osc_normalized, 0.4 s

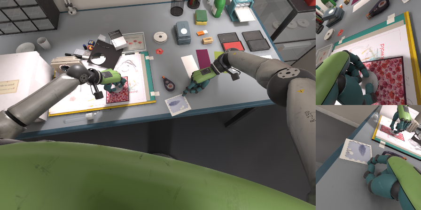R 508 -79 -14, -34 6 -94, -31 93 17, 0, tips 32 78 94, 29 110 121, 6 40 64, -10 38 59, -22 37 55. L 433 292 4, 1 1 -100, -76 64 0, 5, tips 17 -33 106, 18 -61 108, 7 -43 73, -10 -40 65, -21 -40 58. Camera 107 14 681, 39 9 -92, 23 -97 0

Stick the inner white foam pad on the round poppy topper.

[0.000, 0.000, 0.000, 0.000, 0.000, 0.000, 1.00, 0.000, 0.000, 0.000, 0.000, 0.000, 0.000, 0.000, 0.000, 0.000, 0.000, 0.000, 0.000, 0.000, 0.000, 0.000, -0.065, 0.057, 0.004, 0.000, 0.000, 0.000, 0.90, 0.000, 0.000, 0.000, 0.000, 0.000, 0.000, 0.000, 0.000, 0.000, 0.000, 0.000, 0.009, 0.001, 0.007, 0.010]
